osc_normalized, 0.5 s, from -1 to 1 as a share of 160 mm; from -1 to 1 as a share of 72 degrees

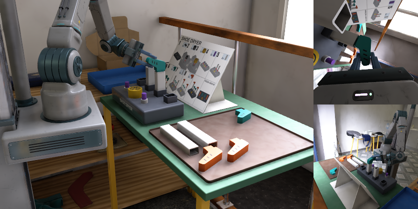R 437 247 221, 65 -70 -28, 45 7 89, 29. Base. Camera 37 -1063 560, 28 89 -36, 95 -31 -2

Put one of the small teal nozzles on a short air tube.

[0.001, -0.002, -0.029, -0.001, -0.004, 0.000, 0.69, 0.000, 0.000, 0.000]
